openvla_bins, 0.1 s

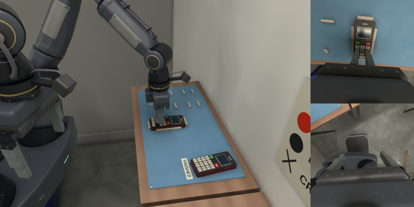R -214 82 452, 3 83 56, -17 56 -81, 110. L 16 49 819, 3 83 56, 12 56 -82, 18. Base. Camera 533, -3 -83 -56

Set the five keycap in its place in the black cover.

128 128 128 128 128 128 255 129 131 125 124 128 128 41 128 128 128
